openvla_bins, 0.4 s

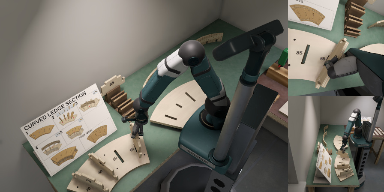R -18 224 1435, 8 98 20, -6 -19 98, 0, tips 43 44 79, 19 35 74, 6 36 72. Base. Camera 1322, 0 -66 -75

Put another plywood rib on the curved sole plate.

131 138 126 128 123 120 0 128 128 128 128 128 128 128 128 128 128 128 128
